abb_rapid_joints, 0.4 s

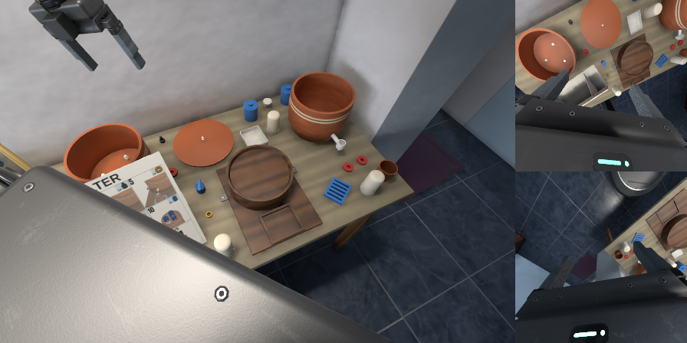R joints 144 37 -126 112 -76 38 136, 460 -310 472, 0 0 -100, -32 95 0, 110. L joints -4 118 12 118 -68 30 144, 393 483 419, 15 -16 -98, 22 -96 19, 110. Torso joints 734. Base. Head 26 57. Camera 113 30 717, 49 23 -84, 43 -90 0
T_ROB_R: MoveAbsJ [144.5,37.2,-126.3,111.7,-76.1,38.4,136.5], vmax, fine, tool0;
T_ROB_R: g_MoveTo 110.0;
T_ROB_L: MoveAbsJ [-3.8,118.4,11.6,118.1,-67.7,30.3,144.2], vmax, fine, tool0;
T_ROB_L: g_MoveTo 110.0;
Set_torso [734.4];
Set_base [0.0,0.0,0.0];
Set_head [25.7,57.3];

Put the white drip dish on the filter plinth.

T_ROB_L: MoveAbsJ [13.7,110.4,-5.1,118.6,-65.9,31.3,141.2], vmax, fine, tool0;
Set_base [0.1,0.0,0.0];
